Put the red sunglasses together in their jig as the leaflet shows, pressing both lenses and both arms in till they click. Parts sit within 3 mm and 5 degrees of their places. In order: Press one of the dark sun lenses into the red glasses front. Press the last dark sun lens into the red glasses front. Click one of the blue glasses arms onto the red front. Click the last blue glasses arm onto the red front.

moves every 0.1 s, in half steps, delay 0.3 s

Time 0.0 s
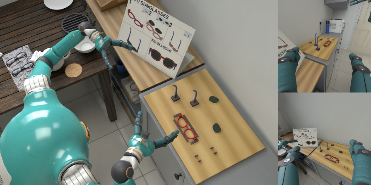C558 R508772387549527583585507448126t500425646i512574647m488574647e487806283 L466828508575520437435504424126t500575645i512426647m488426647e364856518

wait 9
Rt500501500i500499500m500499500 L500498500
R500498500t500509500i500491500m500491500 L507490503
Rt500512500i500488500m500488500 L515480508
R500498500t500511500i500489500m500489500 L529464515
Rt500508499i500490499m500490499 L540450522
Rt500506500i500489500m500489500 L544442523
Rt500506500i500489500m500489500 L542444521
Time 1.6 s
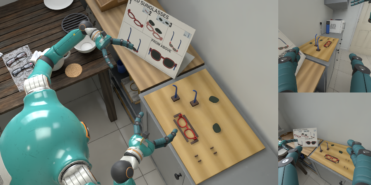C558 R508772387549527583585507448111t500435646i512563647m488563647e487806283 L469825509575520437435504424126t500575645i512426647m488426647e368852521

Rt500506500i500488500m500488500 L531458517
Rt500507500i500489496m500489496 L520474511
Rt500508500i500489491m500489491 L509488505
Rt500509500i500487485m500487485
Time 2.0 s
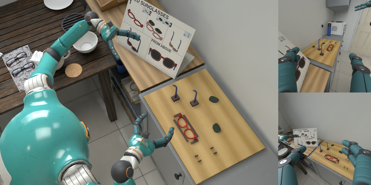C558 R508772387549527583585507448090t500443646i512551647m488551647e487806283 L478813514575520437435504424126t500575645i512426647m488426647e378844527

Rt500509497i500490488m500490488 L500500500
Rt500509492i500496493m500496493
Rt500509489i500499497m500499497
Rt500510487i500500499m500500499 B500500501
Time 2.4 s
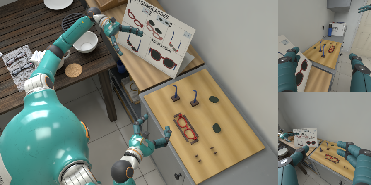C558 R508772387549527583585507448064t500453646i512534635m488534635e487806283 L479811515575520437435504424126t500575645i512426647m488426647e380843527

Rt500512495i500496498m500496498 B503498509
Rt500499501i500499500m500499500 B508495522
Rt500499498i500501500m500501500 B514491536
Rt500501498i500498500m500498500 B518488549
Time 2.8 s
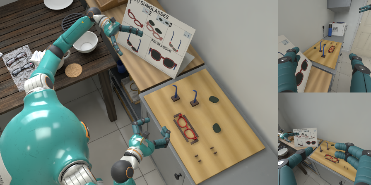C558 R508772388548527583585507448048t500466633i512531631m488531631e489806284 L479811515576520438436504423126t500575645i512426647m488426647e379843527

Rt500510496i500492498m500492498 B522486559
Rt500500499i500500501m500500501 B525485567
Rt500498499i500503501m500503501 B526485571
Ri500505501m500505501 B526485571
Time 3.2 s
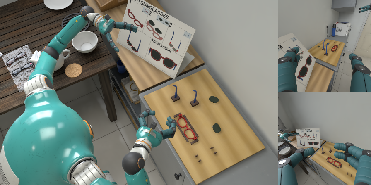C558 R515772401538527588591507459044t500468631i512529630m488529630e512806298 L471811524583520447446504416126t500575645i512426647m488426647e369843523

Rt500498499 B526485568
B524486564
B520488556
B516490545
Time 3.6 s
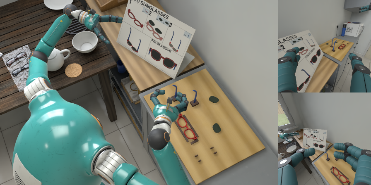C558 R523772427518528594598507479044t500469630i512530631m488530631e542805326 L454811538592520466465504406126t500575645i512426647m488426647e354843515

B511492532
B506496518
hold
hold
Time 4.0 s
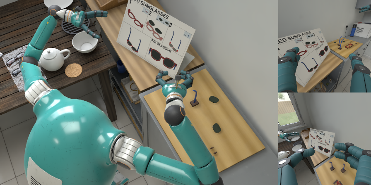C558 R526772447503528596600507495046t500468629i512531631m488531631e559805348 L440811546596520481480504402126t500575645i512426647m488426647e346843508

hold
hold
hold
hold
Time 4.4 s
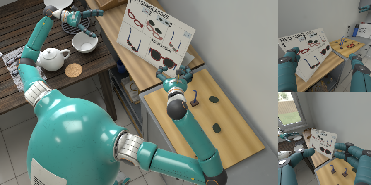C558 R525772449501527596600507497046t500468629i512531631m488531631e560806349 L438811546597520483482504402126t500575645i512426647m488426647e345843507

hold
R504506499497498492500
R511516496493494481500
R519528493486488468500
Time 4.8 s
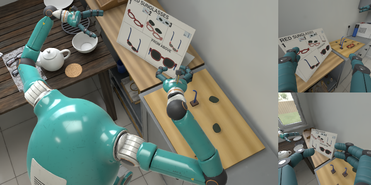C558 R526772449501527596600507497046t500468629i512531631m488531631e560806349 L438811547597520483482504402126t500575645i512426647m488426647e345843507

R527538491481484457500
R533546490477480447500
R534548488476476443500
R534548488476472443500
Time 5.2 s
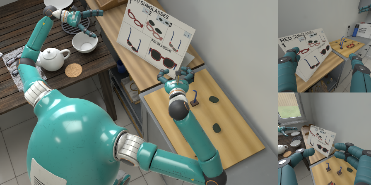C558 R529776448501534594599489503046t500468629i512531631m488531631e560809349 L438811547597520483482504402126t500575645i512426647m488426647e345843507

R533550488475468445500
R535550490475466447500
R535550490475466447500
R535550490477462447500
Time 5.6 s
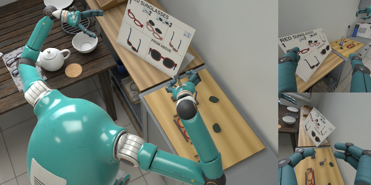C558 R536787446501549587583452527046t500468629i512531631m488531631e560813349 L438811546597520483482504402126t500575645i512426647m488426647e345843507

R534550488475460449500
R534550488476458453500
R535550490476456453500
R535550490476454455500
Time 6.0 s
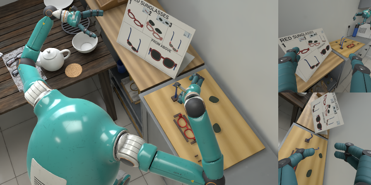C558 R544799443500564577548432556046t500468629i512531631m488531631e559815348 L438811547597520483482504402126t500575645i512426647m488426647e345843507

R533548488475452458500
R533550488475450462500
R535550490478450463500
R535550490478448465500
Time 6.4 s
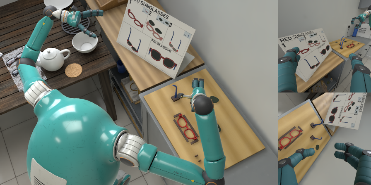C558 R552810441500576565501435576046t500468629i512531631m488531631e559816348 L438811547597520483482504402126t500575645i512426647m488426647e345843507

R533550490476446467500
R535550490477444469500
R535550490477442471500
R533550490475442474500
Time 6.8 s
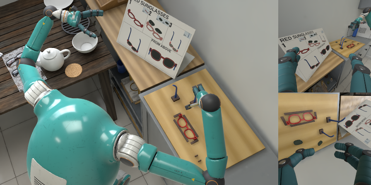C558 R559821438500586551455455577046t500468629i512531631m488531631e559815348 L438811546597520483482504402126t500575645i512426647m488426647e345843507

R533550490476440476500
R535550490476440480500
R535550490477438484500
R535550490477438486500
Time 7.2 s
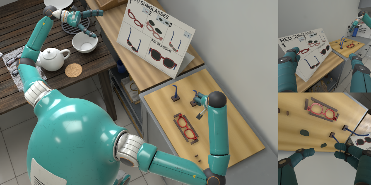C558 R567833436500594534418480554046t500468629i512531631m488531631e560811350 L438811546597520483482504402126t500575645i512426647m488426647e345843507

R535550490478438488500
R533550490478438491500
R531552491479440493500
R527556491483448497500
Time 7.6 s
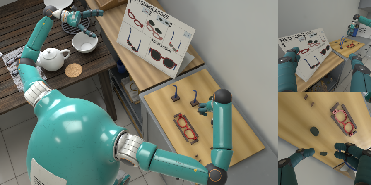C558 R575844433500599517401498513046t500468629i512531631m488531631e561806353 L438811546597520483482504402126t500575645i512426647m488426647e345843507

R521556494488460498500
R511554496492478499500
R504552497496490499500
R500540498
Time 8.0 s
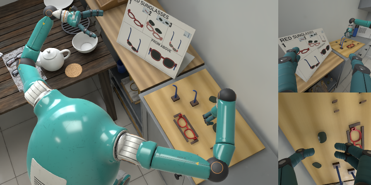C558 R581856431499600503404500471046t500468629i512531631m488531631e563811358 L438811547597520483482504402126t500575645i512426647m488426647e345843507

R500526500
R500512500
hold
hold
